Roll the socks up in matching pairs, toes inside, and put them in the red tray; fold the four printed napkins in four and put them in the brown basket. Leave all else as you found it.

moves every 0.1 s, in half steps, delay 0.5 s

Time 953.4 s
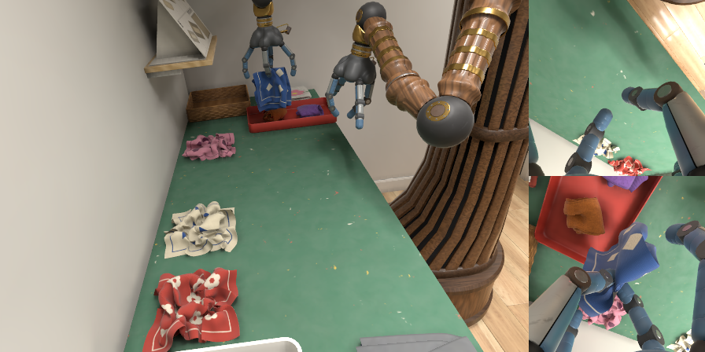C531 R494597606500600500482500402000t500489679i593500679m500508675r407500679e549486685 L551610518474597498596526508026t500523679i646500657m500477679r354500657e587582425

hold
hold
hold
hold
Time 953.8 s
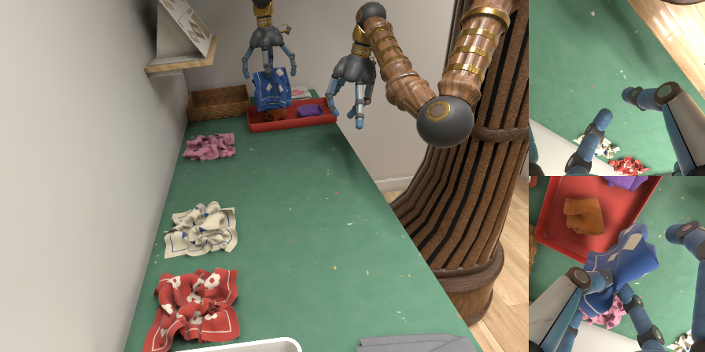C531 R494597606500600500482500402000t500489679i593500679m500508675r407500679e549486685 L551610518474597498596526508026t500523679i646500657m500477679r354500657e587582425

hold
hold
hold
hold
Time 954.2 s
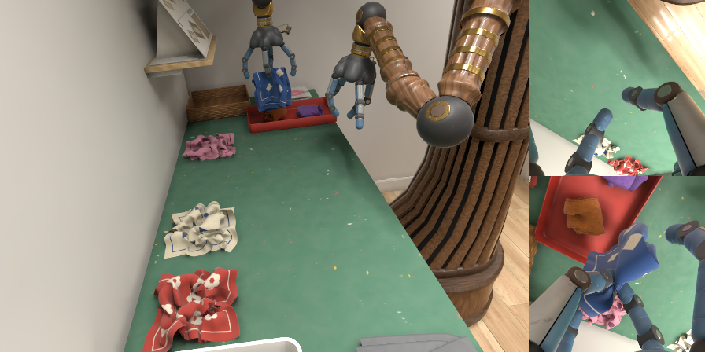C531 R494597606500600500482500402000t500489679i593500679m500508675r407500679e549486685 L551610518474597498596526508026t500523679i646500657m500477679r354500657e587582425

hold
hold
hold
hold
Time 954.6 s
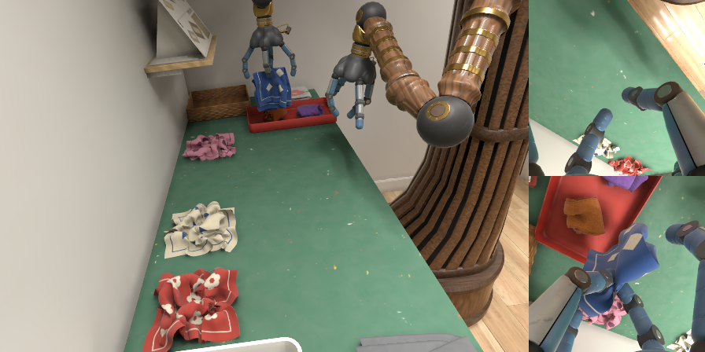C531 R494597606500600500482500402000t500489679i593500679m500508675r407500679e549486685 L551610518474597498596526508026t500523679i646500657m500477679r354500657e587582425

hold
hold
hold
hold
hold
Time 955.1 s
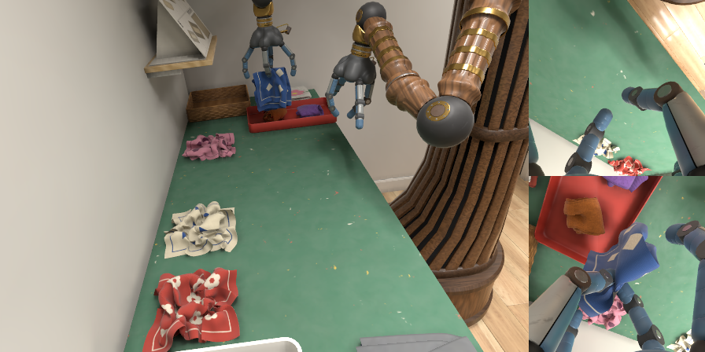C531 R494597606500600500482500402000t500489679i593500679m500508675r407500679e549486685 L551610518474597498596526508026t500523679i646500657m500477679r354500657e587582425

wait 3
R499498516500512500500 L480496467500504502500
R496498532500522500500 L458494436500508502500
R496498536500526500500 L451492423500510502500
R498498534500526500500 L451492423500510504500
R496498536500526500500e513496511 L449492423500510506500e546456439
R496498536500526502500 L451492425502510504500e545456445
R496498536502526502500 L451492425502508504500e543460453
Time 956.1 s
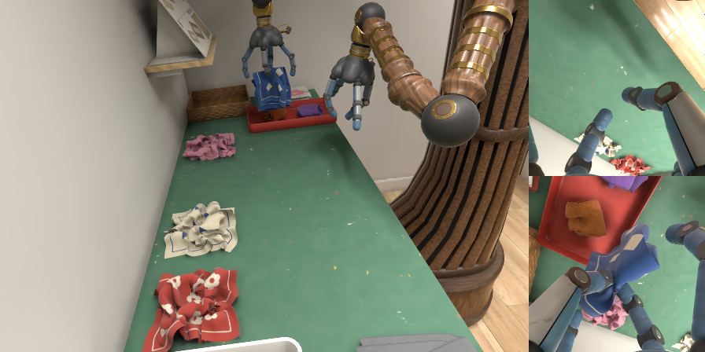C531 R493597610500600500474500403000t500489679i593500679m500508675r407500679e551486687 L546609511473596498596527505026t500523679i646500657m500477679r354500657e591578418

R496498536502526500500 L449492425500508504500e540466461
R494496536500526500500 L451492427500510504500e536468468
R494498538500526500500 L451492427500510504500
R496498538500526500500 L451492427500510504500
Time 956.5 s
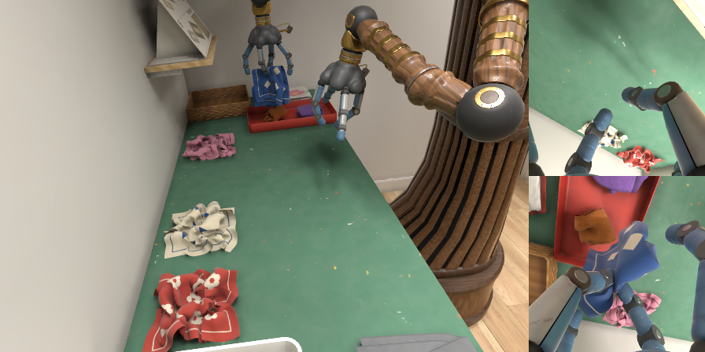C531 R492597618500600500455500411000t500489679i593500679m500508675r407500679e555485691 L534608495471596501596529497026t500523679i646500657m500477679r354500657e601569405

R496498536500526500500 L451492427500510506500
R496498538500526500500 L451492425500508506500
R496498534500522502500 L456492431500508504500e513474483
R499498520500514502500 L473494458
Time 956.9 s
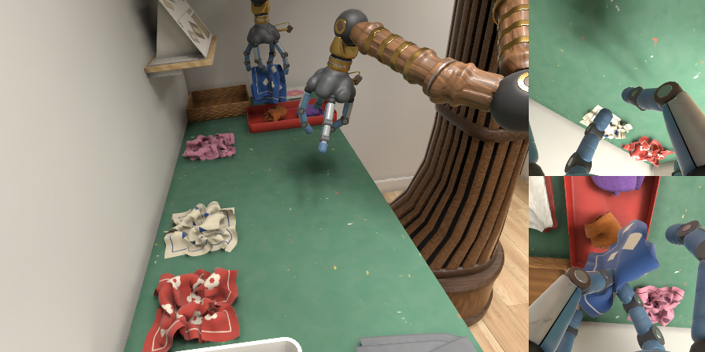C531 R491597626500600500438500422000t500489679i593500679m500508674r407500679e558485694 L523606478469595504595531490026t500523679i646500657m500477679r354500657e609561397

R500498508
hold
hold
hold
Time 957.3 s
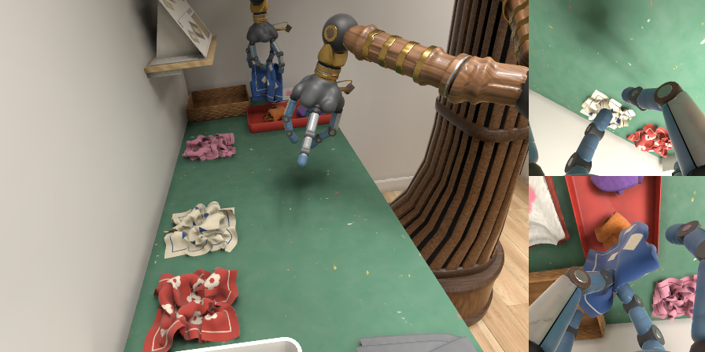C531 R489597634500600500424500435000t500489679i593500679m500508674r407500679e562485697 L512605463467594507593534483026t500523679i646500657m500477679r354500657e614556392

hold
R504498500 L502500502
hold
hold
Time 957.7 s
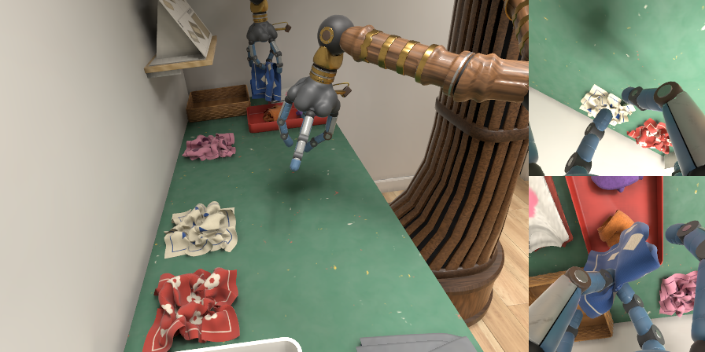C531 R489597635500600500423500437000t500489679i593500679m500508674r407500679e563485698 L510605461467594507592534483026t500523679i646500657m500477679r354500657e615555392

hold
hold
hold
hold
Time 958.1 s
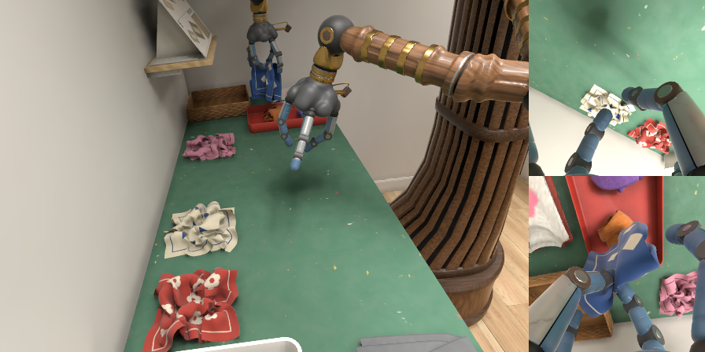C531 R489597635500600500423500436000t500489679i593500679m500508674r407500679e563485698 L510605461466594506592534483026t500523679i646500657m500477679r354500657e614555392

hold
Re496500494 L502496500e492506498
R502496500e498504494 Le490510497
Re500512496 Le488514497
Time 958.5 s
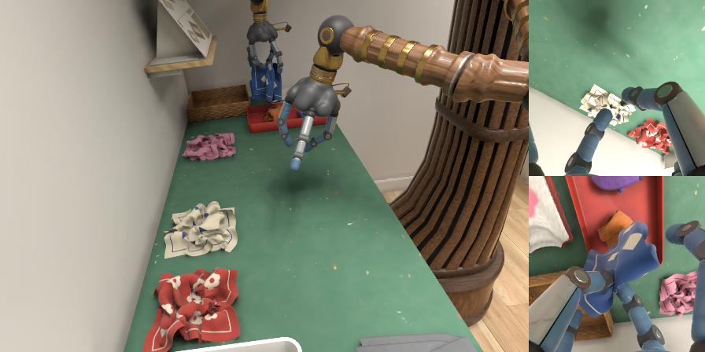C531 R489597635500600500423500436000t500489679i593500679m500508674r407500679e563485698 L510605461466594506592534483026t500523679i646500657m500477679r354500657e614555392

Re502518498 Le486516497
Re502520496 Le486518495
Re504520496 Le484518495
Rm500486491e504522496 Le484518495
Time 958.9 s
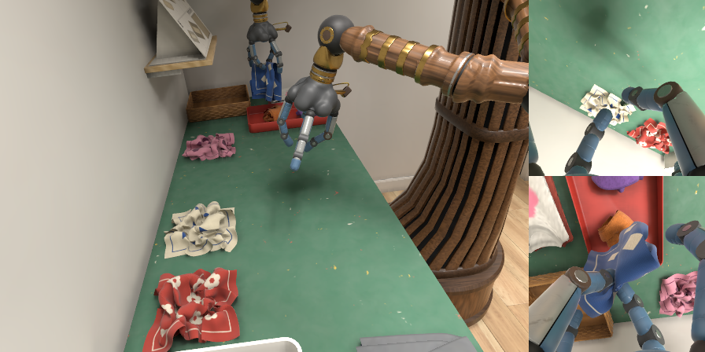C531 R489597635499600500423500436000t500489679i593500679m500508674r407500679e563485697 L510605461466594507592534483026t500523679i646500657m500477679r354500657e614556392

Re504522496 Le484518495
R504498502e502520496 Le486516495
Re502520496 L502500502e486516497
R502500500e500520496 Le488514497
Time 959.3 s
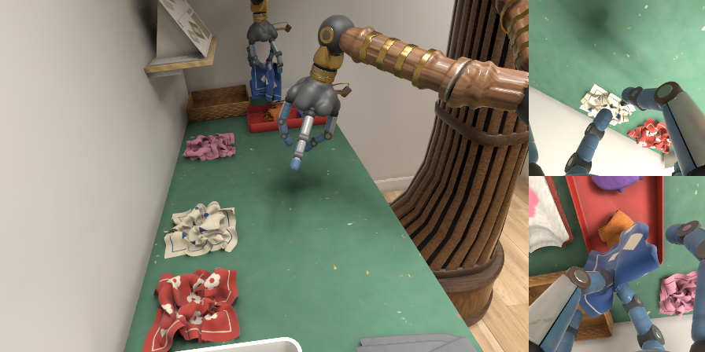C531 R489597635499600500423500436000t500489679i593500679m500508674r407500679e565488697 L510605461466594507592534483026t500523679i646500657m500477679r354500657e612560391

Re498518494 Le490512499
Re496512494 Le492508498
R502500502 L502500500
hold
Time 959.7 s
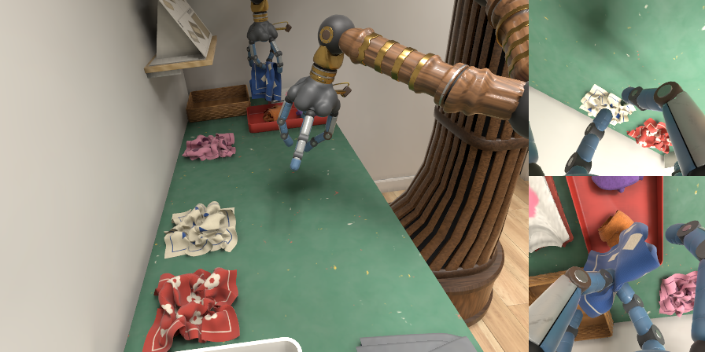C531 R490597635499600500423500436000t500489679i593500679m500508674r407500679e567491697 L510605461466594507592534483026t500523679i646500657m500477679r354500657e610564389

hold
hold
hold
hold
